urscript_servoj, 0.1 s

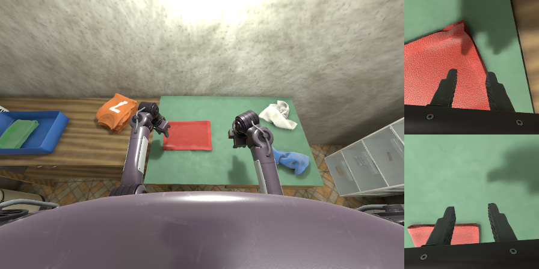R joints -3 -1 -5 105 -24 -95 -62, 453 -158 133, 14 0 -99, -99 0 -14, 44. L joints 15 -2 6 75 -17 -89 -15, 531 210 71, 2 -7 -100, 44 90 -6, 38. Torso joints 845. Base. Head 0 60. Camera 122 0 779, 50 0 -87, 0 -100 0
servoj([-0.0488, -0.0172, -0.0886, 1.8304, -0.4162, -1.6497, -1.0766]) # right
rq_move(154) # right
servoj([0.2608, -0.0413, 0.1061, 1.3104, -0.2913, -1.5488, -0.2590]) # left
rq_move(167) # left
set_torso([0.845])
set_base([0.000, 0.000, 0.0000])
set_head([-0.0012, 1.0481])

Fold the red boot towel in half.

servoj([-0.0568, -0.0371, -0.0290, 1.8585, -0.4333, -1.6719, -1.1226]) # right
servoj([0.2932, -0.0447, 0.1034, 1.2615, -0.2202, -1.5404, -0.1837]) # left
set_base([0.000, 0.000, -0.0003])
set_head([0.0005, 1.0474])
